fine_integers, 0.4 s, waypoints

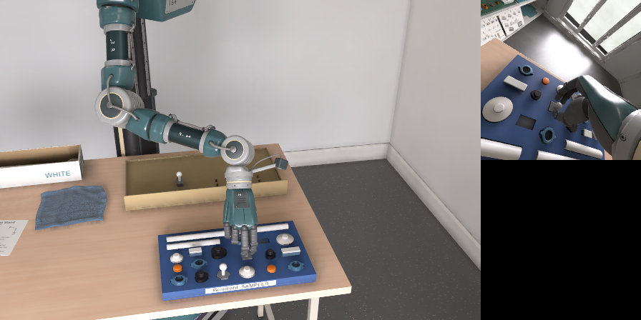R 543 -343 797, -1 1 -100, 59 -81 -2, 19, tips 15 30 125, 24 64 125, 6 64 125, -10 40 65, -22 39 58. Base. Camera 1059 -1209 1600, -46 74 -49, 85 52 0
54285,-34287,79732,-29714,-9613,147,1928,1514,2963,12475,2421,6390,12535,612,6392,12513,-965,4044,6451,-2179,3931,5817,0,0,0

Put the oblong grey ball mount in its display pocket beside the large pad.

50623,-32222,83074,-29049,-11428,152,2320,1514,2763,12475,2321,6590,12535,612,6592,12513,-965,4051,6537,-2119,3928,5981,-14,15,-4
